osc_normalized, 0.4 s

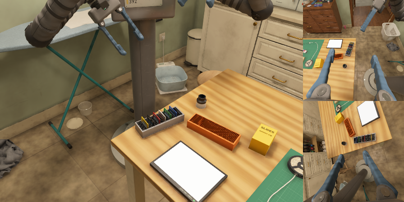R 502 -102 301, 22 54 -82, 42 -81 -42, 64. L 398 150 396, 49 -60 -63, -85 -49 -20, 124. Camera 1285 -156 669, -77 12 -62, 16 99 -1

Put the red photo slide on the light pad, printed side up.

[0.205, 0.113, -0.273, 0.047, 0.485, -0.476, -0.04, 0.000, 0.000, 0.000, 0.000, 0.000, 0.000, -1.00]
